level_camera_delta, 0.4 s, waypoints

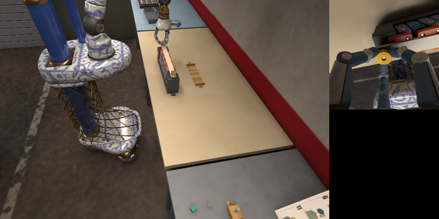R 10 613 1108, 0 100 -1, -55 -1 -83, 24, tips 0 -20 146, 16 10 146, -18 9 146. Base. Camera 1607, 2 75 66, 100 -3 0

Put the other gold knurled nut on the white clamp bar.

R501501500499530499506t500497500i503502500m498501500 B500500500
